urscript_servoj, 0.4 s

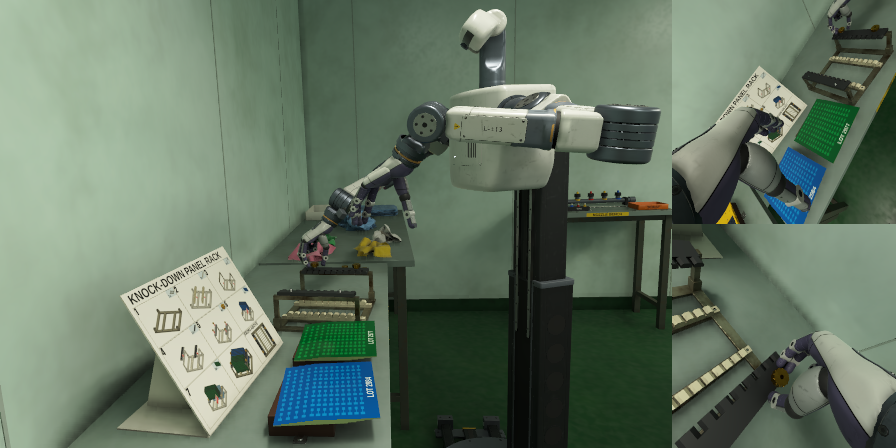R joints 30 60 -56 109 25 -59 62, 512 -305 953, -1 0 -100, 99 -12 -1, 34, tips 15 21 124, 23 71 126, 6 70 125, -10 41 61, -22 40 54. L joints 55 77 -51 116 96 -61 -17, 476 294 1175, 0 -1 -100, -64 77 -1, 96, tips 15 12 123, 21 -106 124, 4 -106 125, -13 -107 122, -28 -104 102. Torso joints 872. Base. Camera 816 1234 1336, -24 -96 -16, -97 25 -5
servoj([0.5199, 1.0432, -0.9763, 1.9068, 0.4444, -1.0347, 1.0876]) # right
rq_move(163) # right
set_thumb([0.015, 0.021, 0.124]) # right
set_index([0.023, 0.071, 0.126]) # right
set_middle([0.006, 0.070, 0.125]) # right
set_ring([-0.010, 0.041, 0.061]) # right
set_little([-0.022, 0.040, 0.054]) # right
servoj([0.9584, 1.3510, -0.8945, 2.0184, 1.6690, -1.0649, -0.2924]) # left
rq_move(0) # left
set_thumb([0.015, 0.012, 0.123]) # left
set_index([0.021, -0.106, 0.124]) # left
set_middle([0.004, -0.106, 0.125]) # left
set_ring([-0.013, -0.107, 0.122]) # left
set_little([-0.028, -0.104, 0.102]) # left
set_torso([0.872])
set_base([0.000, 0.000, 0.0000])

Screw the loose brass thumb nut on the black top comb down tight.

servoj([0.7689, 1.1638, -1.2410, 1.7511, 1.1830, -0.5845, 0.0209]) # right
rq_move(165) # right
set_thumb([0.015, 0.022, 0.124]) # right
set_middle([0.007, 0.071, 0.125]) # right
set_ring([-0.010, 0.040, 0.066]) # right
set_little([-0.021, 0.039, 0.060]) # right
servoj([0.9595, 1.3510, -0.8938, 2.0182, 1.6696, -1.0670, -0.2923]) # left
set_base([0.000, 0.000, -0.0002])
